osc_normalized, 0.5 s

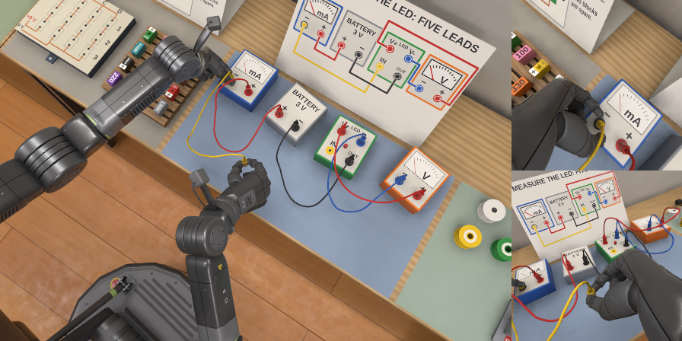R 566 -10 953, 41 57 -71, 81 -58 0, 0, tips 15 37 124, 16 57 125, 7 45 63, -10 43 56, -22 42 51. L 722 186 877, 31 -57 -76, -33 -82 47, 11, tips 8 -27 124, 20 -63 125, 7 -44 66, -10 -42 59, -22 -41 53. Base. Camera 390 -212 1873, 19 18 -96, 66 -75 -1

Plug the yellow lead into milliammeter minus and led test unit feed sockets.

[0.000, 0.000, 0.000, 0.000, 0.000, 0.000, 1.00, 0.000, 0.000, 0.000, 0.000, 0.000, 0.000, 0.000, 0.000, 0.000, 0.000, 0.000, 0.000, 0.000, 0.000, 0.000, 0.000, -0.001, 0.005, 0.000, 0.000, 0.000, 0.63, 0.020, 0.000, 0.001, -0.019, 0.009, -0.001, 0.000, -0.001, 0.037, 0.001, 0.007, 0.034, 0.003, 0.006, 0.029, 0.000, 0.000, 0.000]
